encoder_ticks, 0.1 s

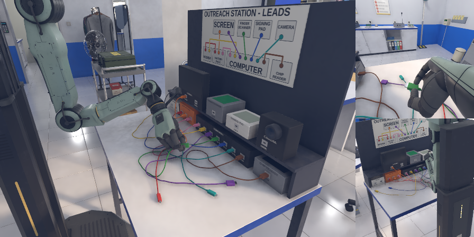R joints 18 -3 117 -43 -89 104, 469 -283 117, 47 -27 -84, -49 -87 1, 4, tips 22 39 128, 24 71 131, 8 54 76, -14 51 68. Torso joints 691. Camera 172 -937 566, 35 84 -42, 92 -39 -1
2252,2011,3374,1559,1038,3227,4,22,39,128,24,71,131,8,54,76,-14,51,68,691

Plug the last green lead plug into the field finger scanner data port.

2209,1973,3440,1591,1054,3172,0,25,62,116,29,49,117,8,53,76,-14,51,68,691
